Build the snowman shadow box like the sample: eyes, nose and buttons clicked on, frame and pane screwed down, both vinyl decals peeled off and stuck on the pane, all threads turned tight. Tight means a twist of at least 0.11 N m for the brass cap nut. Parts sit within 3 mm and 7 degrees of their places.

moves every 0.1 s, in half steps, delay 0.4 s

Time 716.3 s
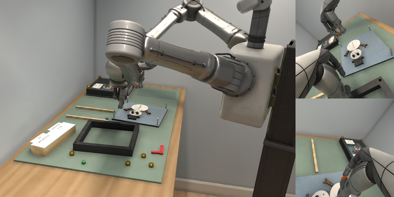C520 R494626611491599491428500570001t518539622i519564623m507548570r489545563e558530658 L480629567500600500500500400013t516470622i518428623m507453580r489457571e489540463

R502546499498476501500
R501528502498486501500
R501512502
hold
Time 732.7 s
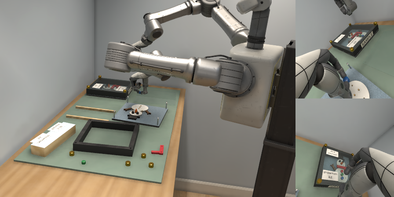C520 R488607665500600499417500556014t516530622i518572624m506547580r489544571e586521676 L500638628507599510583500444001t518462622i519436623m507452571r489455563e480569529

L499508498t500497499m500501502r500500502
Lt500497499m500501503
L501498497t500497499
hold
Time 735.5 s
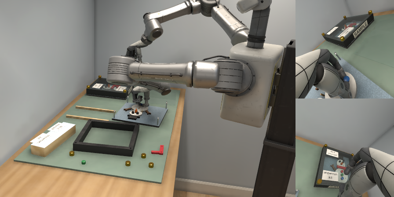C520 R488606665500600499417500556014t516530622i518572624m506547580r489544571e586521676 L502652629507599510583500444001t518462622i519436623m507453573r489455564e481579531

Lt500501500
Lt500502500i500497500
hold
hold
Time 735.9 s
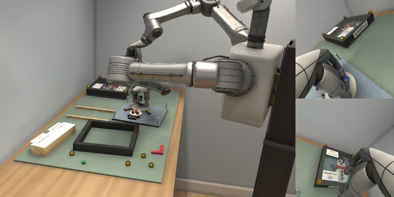C520 R488607665500600499417500556014t516530622i518572624m506547580r489544571e586521676 L502652629507599510583500444003t517463622i519435623m507453573r489455564e481579531

hold
L502496499
L502494499
L501492497t500501500i500501500m500500502r500501502
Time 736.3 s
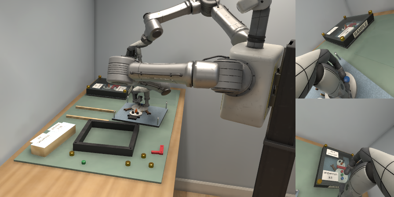C520 R488606665500600499417500556014t516530622i518572624m506547580r489544571e586521676 L502652629507599510583500444006t517465622i519432623m507453573r489455564e481579531

L501488497m500500505r500501505
L501484497t500501500m500500505r500501505
L501484497m500500504r500501504
L501488497r500501503
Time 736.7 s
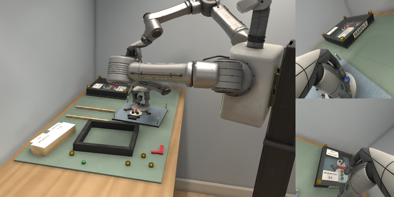C520 R488606665500600499417500556014t516530622i518572624m506547580r489544571e586521676 L502651629507599510583500444006t517465622i519432623m507453573r489455564e481579531

Lm500500502
hold
hold
L497498495t501496500i500503500
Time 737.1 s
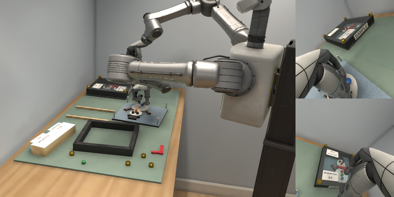C520 R488606665500600499417500556014t516530622i518572624m506547580r489544571e586521676 L502649629507599510583500444007t517466622i519433623m507453578r489456570e481577531

L493498492t501495500i500504500
L494500494t501495500i500504500
Lt501495500i500505500
L501504497t501495500
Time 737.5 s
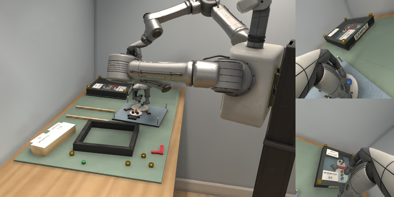C520 R488607665500600499417500556014t516530622i518572624m506547580r489544571e586521676 L502648628507599510583500444006t517466622i519433623m507453580r489457571e481577531

L502508499t501495500i501505500
L502512499t501495500i501505500e502506503
L501514497i501505500e502508503
L502514496t500497499i500503499e502510503
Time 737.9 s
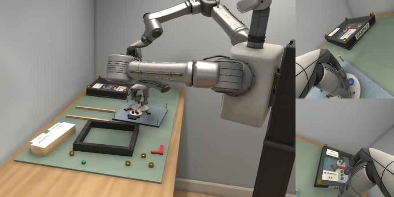C520 R488606665500600499417500556014t516530622i518572624m506547580r489544571e586521676 L501649628507599510583500444000t518459622i519438624m507453580r489457571e481577530

L502516496t501486494i502513492m500500498r500499498
Lt502485494i503515491m500500496r500500497
L501512497497500499500t501490497i502511494r500500497
L501512497t501491498m500500497r500500497
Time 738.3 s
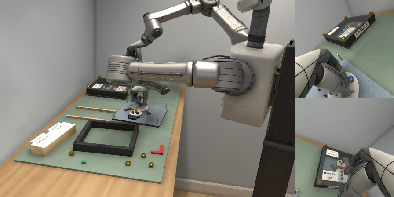C520 R488606665500600500417500556014t516530622i518572624m506547580r489544571e586521676 L501651628507599510583500444000t519455621i520442624m507453580r489457571e481578530

Lt501491498m500500498
Lt501493498i502508496r500499498
L501514497t500497500i501505498
L501516497t500497500i501504498m500500501r500500501
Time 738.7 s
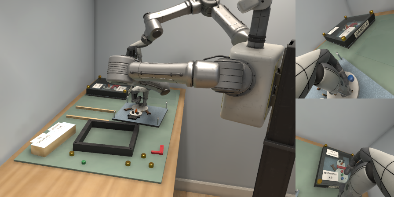C520 R488606665500600500417500556014t516530622i518572624m506547580r489544571e585521676 L501652628507599510583500444000t519453620i519442623m507453576r489456567e481578531

L501518497
hold
L501518497t500497501
Lt500497501
Lt500497501
Lt500497501m500500501
Lt500497501
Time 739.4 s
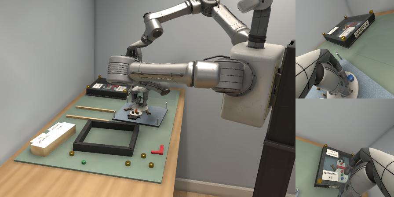C520 R488606665500600500417500556014t516530622i518572624m506547580r489544571e585521676 L501652628506599510583500444000t519453620i520442623m507453576r489456567e481579531

L501520497t500497501r500500501
L501522497t500497501
L501524497t500497501
L501526497t500497501
Lt500497501
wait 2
L501508497t499499502i500503499
L501492497t498506503i499496501m499500502r500500501
L501488497t497515503i498489501r500500503
L502490496t497517502i498486501m500500502
L504492495m500500502
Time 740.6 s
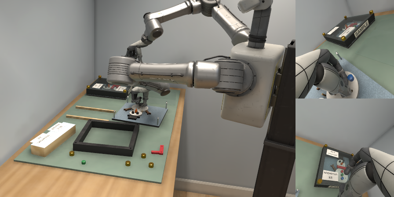C520 R488606665500600500417500556014t516530622i518572624m506547580r489544571e585521676 L501652628507599511583500444000t519453619i520442623m507453577r489456568e481579530

L503494498
L500494500i500499500
R501500497 L499492498
L501476497
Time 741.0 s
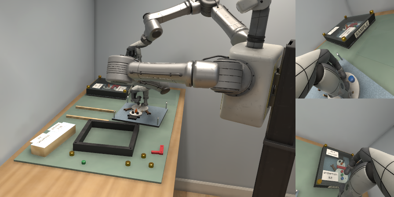C520 R488607665500600499417500556014t516530622i518572624m506547580r489544571e586521676 L501651628507599509583500444009t517467622i518430624m507453579r489456571e481578530

L501460497e498472501
L501454497e498464501
L503456498e498468501
L502474499
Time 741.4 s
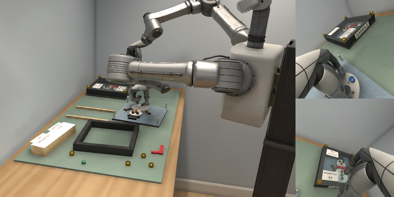C520 R488607665500600499417500556014t516530622i518572624m506547580r489544571e586521676 L501649628507599509583500444014t516470622i518428624m507453580r489456571e481576530

L499490498
hold
hold
L507510500500488500500
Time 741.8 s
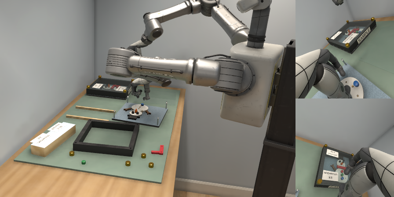C520 R488607665500600499417500556014t516530622i518572624m506547580r489544571e586521676 L501640628507599510583500444014t516470622i518428624m507453580r489456571e480569530

L512520500500478500500
L513524502500476500500
L512520500500480500500
L509510499500488500500
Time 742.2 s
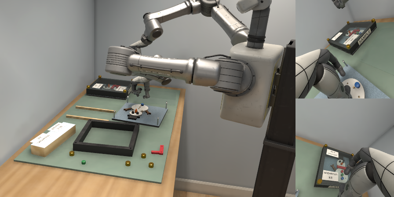C520 R488606665500600499417500556014t516530622i518572624m506547580r489544571e586521676 L501640628507599510584500445014t516470622i518428624m507453580r489456571e481570531

L503502498
hold
hold
L499516505
